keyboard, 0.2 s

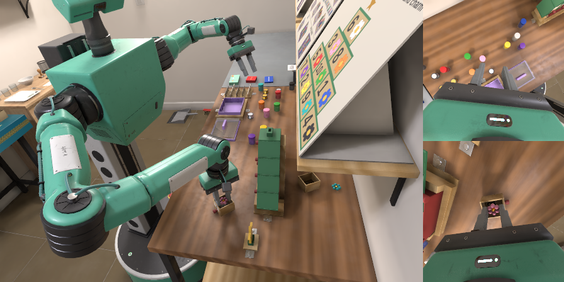R -58 650 562, 1 100 0, -90 1 -44, 27. L 103 459 1099, 31 86 -41, -80 0 -60, 40. Base. Camera 697, -9 59 80, 99 14 0

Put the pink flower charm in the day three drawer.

R> f2 x27
